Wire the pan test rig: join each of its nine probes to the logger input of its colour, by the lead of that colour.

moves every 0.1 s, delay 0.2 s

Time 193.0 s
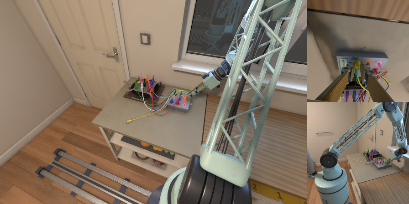C545 R575674444443581510465487407020e597502383

R502493500
R504481500
R506466498499501500500
R505453496497503500500
R494450491492508501500
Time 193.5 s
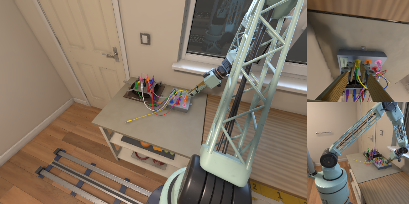C545 R576670444443581510465487407020e597500381

R475458485485516503500
R458470481479522503500
R450479478475524503500
R448484477474525503500
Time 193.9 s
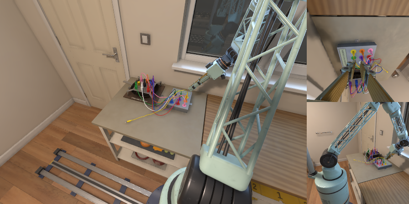C545 R573651440443582509453476415020e590486370

R448488478474525503500
R447491478475525502500
R447497478475525502500
R447504478474526501500
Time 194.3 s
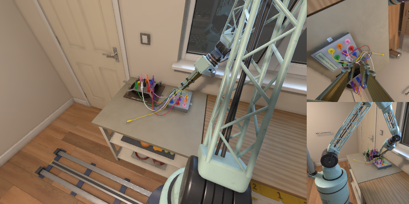C545 R552643431443582501427450452020e575477366

R448510478474526500500
R448515478475525500500
R448519477475525500500
R448523478475525499500
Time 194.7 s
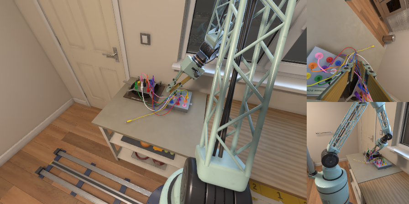C545 R529644421443582494418443504020e563474366

R448525478475525497500
R448528478475525497500
R449531478475525496500
R452533479476524496500
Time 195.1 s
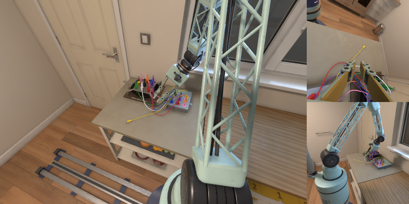C545 R507653412442580486427456553020e551478373

R454532480478522496500
R461528483482519496500
R471522487486514497500
R483513492492509498500
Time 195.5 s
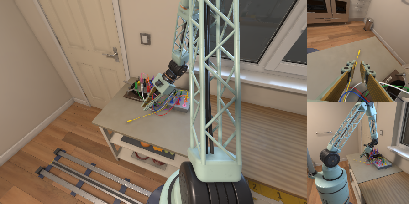C545 R486666403441578478450486586020e536488384

R493506497497504500500
hold
hold
hold
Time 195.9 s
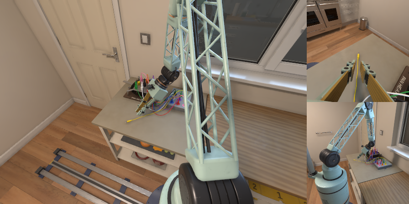C545 R477672399441577476463500593020e530493389

R490507497498500505500
R480513493496500510500
R473519491494499514500
R472519489494499515500
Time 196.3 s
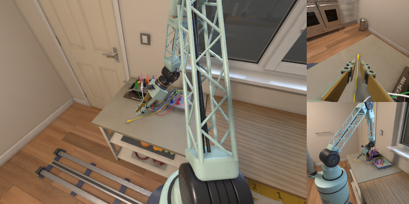C545 R476673399438575476463500593020e530495391

R477519492495500512500
R485515493497500508500
R491512495
R494512497500501502500
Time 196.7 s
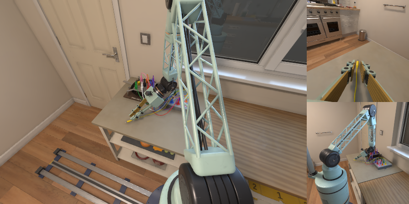C545 R465681395427561469462501592020e528512404

R496507498
R499503500
R500500500
R500500500500500500480
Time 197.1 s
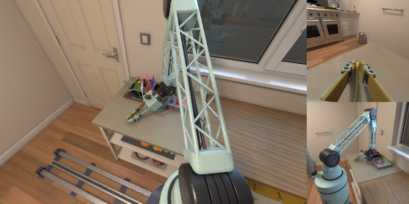C545 R462685393424557469462500592020e527519408

hold
hold
hold
hold
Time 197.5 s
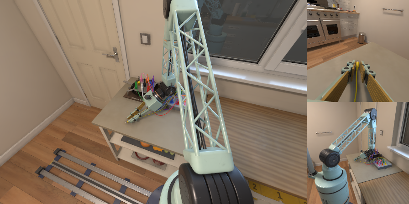C545 R462685393424557469462500592013e527519409

hold
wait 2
R500487501499501495500
R499473503498501490500
R499464508498502485500
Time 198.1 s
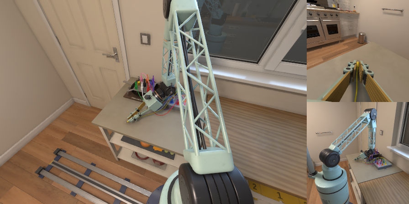C545 R462685393424557469462500592010e527519409

R499463515498502483500
R501463523497502483500
R502464531497503483500
R502466537498504483500
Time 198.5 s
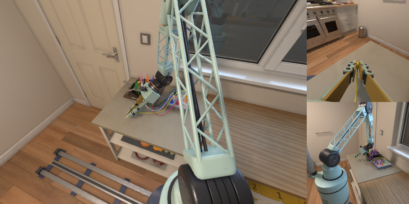C545 R462672397435569469466510594010e521499393

R502467538499504483500
R502467540499505482500
R503466542499505481500
R503466545500506480500
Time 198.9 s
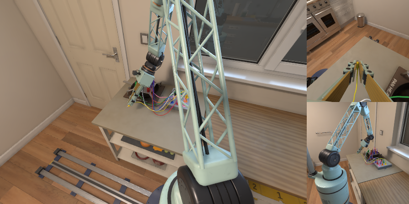C545 R463657411453582469475521594010e515485379

R502469547501506478500
R502471549502507477500
R501474553502508474500
R502479556503508472500
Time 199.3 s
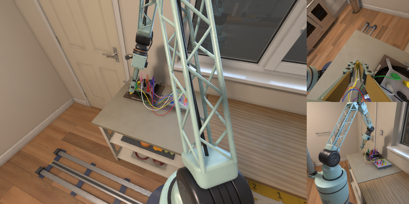C545 R464642430476592470491528595010e508482374

R501488557504508471500
R501495555506509470500
R500501550507508472500
R500505544507506475500
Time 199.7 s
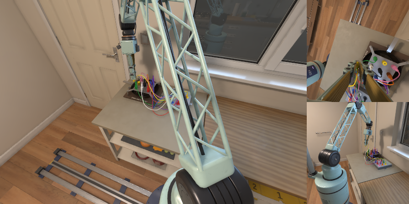C545 R465633453508596473513526596010e495492381

R500507541507505477500
R500514536507505479500
R500523529506503482500
R501530519505501487500
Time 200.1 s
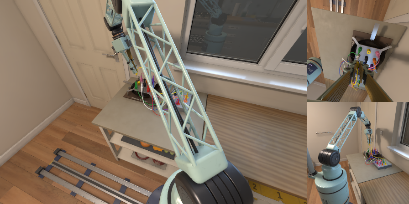C545 R465633473539589477531511594010e480514393

R500534510503500493500
R500533503
R500530501
R500520500
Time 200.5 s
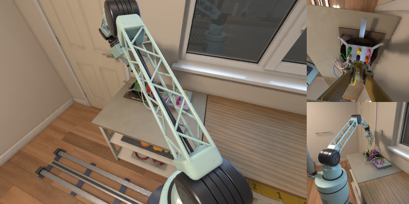C545 R465644482554582480536499593010e471534400

R500509500
hold
R500500500501500500500
hold
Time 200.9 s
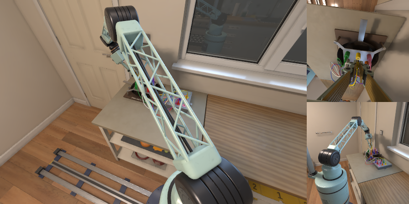C545 R465653482555582481535498593010e470538402

hold
hold
R500502500
R500505500
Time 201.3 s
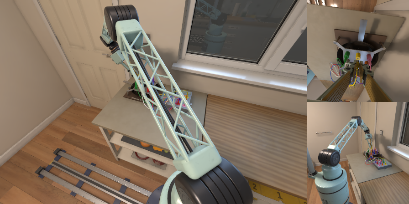C545 R465653482555582481535498593010e470537401

R500506500
R500505500
R500504500
R500505500
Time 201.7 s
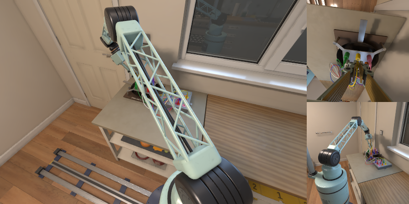C545 R465655482555582481535498593010e469538402

R500506500
R500508500
R500510500
R500510500
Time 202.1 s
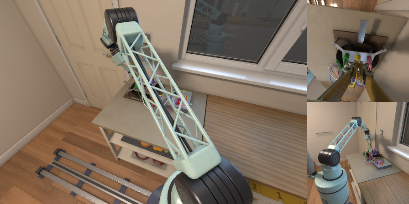C545 R465657482555582481535498593010e469540402

R500511500500500501500
R501511500
hold
R501508500
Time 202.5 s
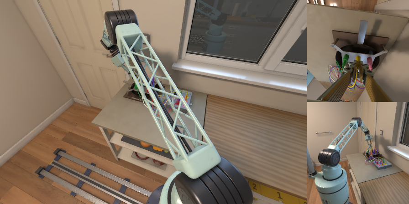C545 R465659482555581481536498593010e468542403

R501504500
R501500500
R501499500
hold
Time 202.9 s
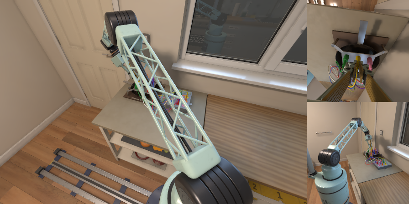C545 R465659482555581481536498593010e469542403

R500499500
hold
R500499500500500500510
hold
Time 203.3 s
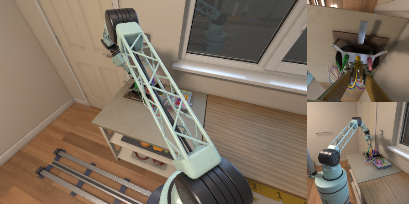C545 R465659482554582481536498593010e469540403

hold
hold
R500498500
R498489501
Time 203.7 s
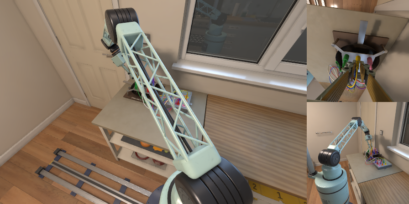C545 R465659482554582481536498593020e469540403

R495477502
R492463502
R490453502500500501500
R490447500502500505500
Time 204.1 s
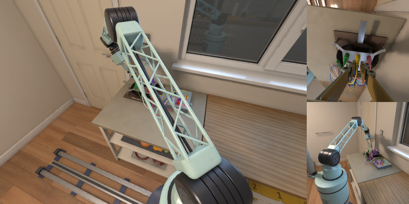C545 R464654482554582481536498593020e469538402

R492446497503500509500
R495448493504500513500
R495454492504500515500
R497462492504501514500
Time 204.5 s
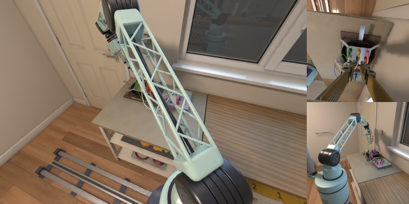C545 R460632482548586484535498594020e472525396

R497472495503501511500
R499485497501500507500
R500495499500500503500
hold
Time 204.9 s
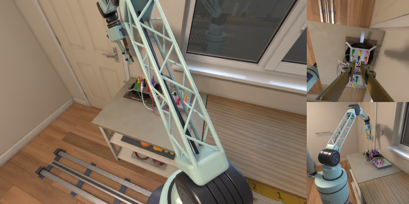C545 R458616479531595490536498593020e482504386

hold
hold
hold
hold
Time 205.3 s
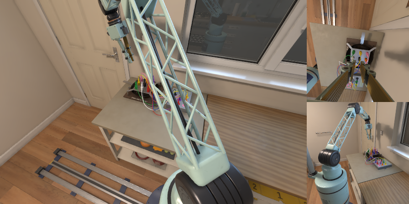C545 R459614479529595490536499593020e484502384

hold
hold
hold
hold
